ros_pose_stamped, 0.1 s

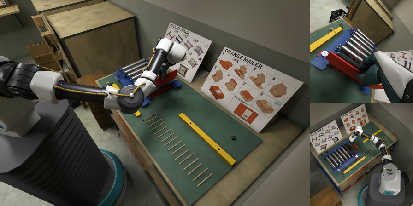R 447 -537 176, 2 0 -100, 67 74 2, 0, tips 14 38 124, 25 52 126, 5 52 125, -11 43 56, -22 42 51. Base. Camera -287 -704 757, 66 20 -73, 23 -97 -6
pose: {position: {x: 0.4473, y: -0.5371, z: 0.1763}, orientation: {x: 0.358, y: 0.934, z: 0.006, w: 0.011}}
gripper: {position: 0.0000}
thumb: {thumb_x: 0.0145, thumb_y: 0.0380, thumb_z: 0.1243}
index: {index_x: 0.0246, index_y: 0.0520, index_z: 0.1256}
middle: {middle_x: 0.0052, middle_y: 0.0520, middle_z: 0.1252}
ring: {ring_x: -0.0105, ring_y: 0.0433, ring_z: 0.0558}
little: {little_x: -0.0222, little_y: 0.0422, little_z: 0.0510}
base: {forward: 0.0000, left: 0.0000, turn_left: 0.000}

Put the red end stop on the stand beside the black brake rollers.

pose: {position: {x: 0.4485, y: -0.5366, z: 0.1534}, orientation: {x: 0.353, y: 0.935, z: 0.013, w: 0.033}}
thumb: {thumb_x: 0.0151, thumb_y: 0.0534, thumb_z: 0.1190}
index: {index_x: 0.0223, index_y: 0.0442, index_z: 0.1226}
middle: {middle_x: 0.0050, middle_y: 0.0433, middle_z: 0.1205}
ring: {ring_x: -0.0102, ring_y: 0.0428, ring_z: 0.0557}
little: {little_x: -0.0215, little_y: 0.0413, little_z: 0.0507}
base: {forward: 0.0000, left: 0.0001, turn_left: 0.000}
